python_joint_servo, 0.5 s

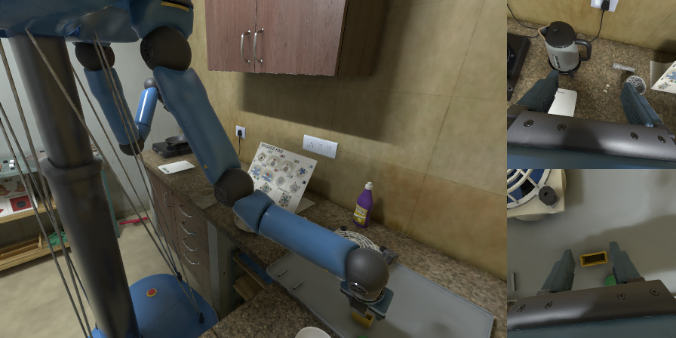R joints 87 29 56 30 -82 94, 215 -747 804, 50 -4 -87, -8 -100 0, 54. L joints 28 10 134 27 -104 158, 513 338 1087, 70 -12 -71, -16 -99 0, 94. Torso joints 696. Base. Camera -283 -775 1326, 73 57 -39, 63 -78 3
right.servo_j([1.526, 0.511, 0.973, 0.526, -1.431, 1.638])
right.gripper.move(0.054)
left.servo_j([0.494, 0.171, 2.345, 0.465, -1.817, 2.765])
left.gripper.move(0.094)
torso.move(0.696)
base.move(0.000, 0.000, 0.000)

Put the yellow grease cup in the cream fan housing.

right.servo_j([1.526, 0.537, 0.858, 0.534, -1.354, 1.592])
